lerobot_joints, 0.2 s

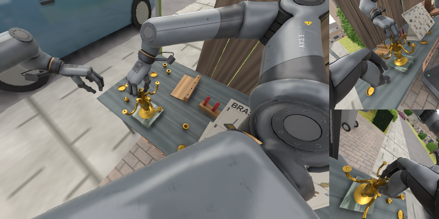R joints 87 71 -80 119 130 -57 -56, 448 -57 206, 0 2 -100, -34 94 2, 23, tips 17 28 124, 25 66 125, 6 67 125, -14 42 57. L joints 79 64 -76 84 145 -71 -61, 554 132 200, -26 -19 -95, -1 98 -19, 17, tips 17 -30 124, 25 -63 125, 6 -63 125, -13 -40 67. Torso joints 592. Base. Head -23 59. Camera 113 -26 590, 47 -20 -86, -39 -92 0
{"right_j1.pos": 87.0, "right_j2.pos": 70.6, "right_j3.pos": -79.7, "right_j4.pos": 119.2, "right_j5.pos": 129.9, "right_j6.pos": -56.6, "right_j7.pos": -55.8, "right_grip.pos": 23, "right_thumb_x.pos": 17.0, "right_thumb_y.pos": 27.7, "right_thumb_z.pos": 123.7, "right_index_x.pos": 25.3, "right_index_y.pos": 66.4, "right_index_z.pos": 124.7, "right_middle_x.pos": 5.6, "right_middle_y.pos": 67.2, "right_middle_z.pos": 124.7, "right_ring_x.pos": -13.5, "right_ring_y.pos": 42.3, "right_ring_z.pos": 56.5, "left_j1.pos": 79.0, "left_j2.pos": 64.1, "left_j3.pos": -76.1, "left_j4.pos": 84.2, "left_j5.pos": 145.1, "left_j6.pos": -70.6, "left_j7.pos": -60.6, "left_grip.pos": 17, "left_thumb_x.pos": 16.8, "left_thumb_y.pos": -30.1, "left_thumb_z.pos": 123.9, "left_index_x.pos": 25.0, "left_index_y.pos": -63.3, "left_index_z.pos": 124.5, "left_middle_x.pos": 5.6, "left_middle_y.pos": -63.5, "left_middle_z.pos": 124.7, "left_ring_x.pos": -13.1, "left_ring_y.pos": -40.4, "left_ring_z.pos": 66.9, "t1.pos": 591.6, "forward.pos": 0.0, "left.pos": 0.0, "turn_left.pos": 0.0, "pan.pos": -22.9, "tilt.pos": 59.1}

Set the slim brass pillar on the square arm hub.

{"right_j1.pos": 86.1, "right_j2.pos": 70.1, "right_j3.pos": -80.3, "right_j4.pos": 119.2, "right_j5.pos": 128.8, "right_j6.pos": -55.7, "right_j7.pos": -56.1, "right_grip.pos": 8, "right_thumb_x.pos": 18.1, "right_thumb_y.pos": 40.8, "right_thumb_z.pos": 120.5, "right_index_x.pos": 24.3, "right_index_y.pos": 59.8, "right_index_z.pos": 122.9, "right_middle_x.pos": 5.6, "right_middle_y.pos": 60.5, "right_middle_z.pos": 122.5, "right_ring_x.pos": -13.4, "right_ring_y.pos": 42.0, "right_ring_z.pos": 56.7, "left_j1.pos": 79.0, "left_j2.pos": 64.1, "left_j3.pos": -76.1, "left_j4.pos": 84.1, "left_j5.pos": 145.1, "left_j6.pos": -70.6, "left_j7.pos": -60.6, "left_grip.pos": 18, "left_thumb_x.pos": 16.9, "left_thumb_y.pos": -30.1, "left_thumb_z.pos": 123.9, "left_index_x.pos": 24.8, "left_index_y.pos": -63.6, "left_index_z.pos": 125.2, "left_middle_x.pos": 5.6, "left_middle_y.pos": -63.4, "left_middle_z.pos": 124.0, "left_ring_x.pos": -13.2, "left_ring_y.pos": -40.4, "left_ring_z.pos": 66.6, "t1.pos": 591.7, "forward.pos": 0.1, "left.pos": 0.0, "turn_left.pos": 0.0, "pan.pos": -22.9, "tilt.pos": 59.1}
